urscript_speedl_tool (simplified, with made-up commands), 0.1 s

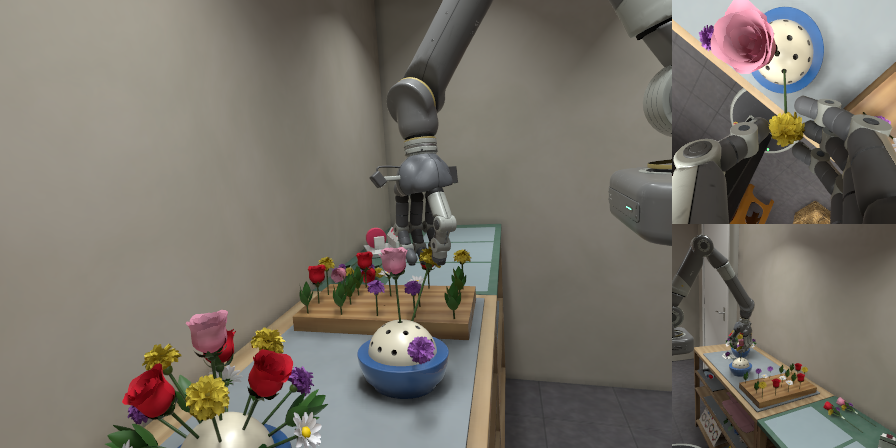R 154 200 822, 1 98 -18, -27 17 95, 37, tips 0 -28 175, 30 20 177, 0 32 179, -30 22 177. Base. Camera 426, -1 16 99, 100 9 0

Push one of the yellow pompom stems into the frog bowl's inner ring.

speedl(in_tool([0.012, -0.001, 0.025, 0.00, 0.00, 0.00]), a=5)
rq_move(218)
set_thumb([0.000, 0.000, 0.000])
set_index([0.000, 0.000, 0.000])
set_middle([0.000, 0.000, 0.000])
set_ring([0.000, 0.000, 0.000])
set_base([0.000, 0.000, 0.00])
